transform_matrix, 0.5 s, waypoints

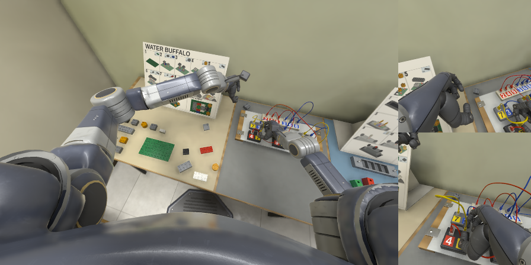R 473 -264 58, 19 44 -88, 95 -31 5, 0, tips 17 35 106, 20 55 109, 6 45 63, -10 43 56, -22 42 51. L 569 -126 203, -1 -50 -87, -98 18 -9, 18, tips 17 -24 107, 17 -70 107, 6 -43 75, -10 -40 66, -21 -39 60. Base. Camera 99 5 666, 49 5 -87, 9 -100 0
right matrix: 0.254 0.948 0.193 0.473 0.843 -0.314 0.437 -0.264 0.474 0.052 -0.879 0.058; gripper: 0.000; thumb: 0.017 0.035 0.106; index: 0.020 0.055 0.109; middle: 0.006 0.045 0.063; ring: -0.010 0.043 0.056; little: -0.022 0.042 0.051
left matrix: -0.198 -0.980 -0.009 0.569 -0.849 0.176 -0.499 -0.126 0.491 -0.091 -0.867 0.203; gripper: 0.018; thumb: 0.017 -0.024 0.107; index: 0.017 -0.070 0.107; middle: 0.006 -0.043 0.075; ring: -0.010 -0.040 0.066; little: -0.021 -0.039 0.060
base: 0.000 0.000 0.000

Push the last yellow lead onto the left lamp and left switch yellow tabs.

right matrix: 0.253 0.948 0.192 0.473 0.843 -0.314 0.437 -0.263 0.475 0.051 -0.879 0.051; thumb: 0.019 0.048 0.099; index: 0.022 0.042 0.101; middle: 0.007 0.045 0.063; ring: -0.010 0.044 0.055; little: -0.021 0.042 0.051
left matrix: -0.198 -0.980 -0.010 0.569 -0.849 0.176 -0.499 -0.127 0.491 -0.091 -0.867 0.203; index: 0.017 -0.069 0.107; ring: -0.010 -0.040 0.065
